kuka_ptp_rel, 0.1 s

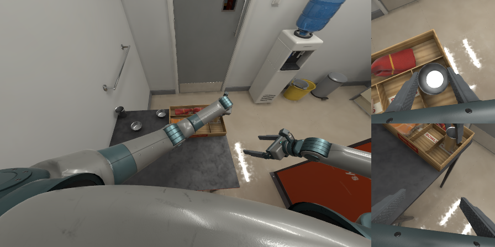R joints 52 81 -93 128 47 -31 17, 439 -338 981, 38 39 -84, 71 -70 0, 126. L joints 41 -16 -49 54 3 -74 46, 703 -157 889, 43 -4 -90, -8 -100 0, 64. Torso joints 914. Base. Head 7 57. Camera 124 4 1625, 53 7 -84, 12 -99 0

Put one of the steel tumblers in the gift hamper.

L: PTP_REL {A1 0.39, A2 0.26, A3 -1.11, A4 -0.29, A5 0.88, A6 0.32, A7 0.70}
L: GRIP(57.1)
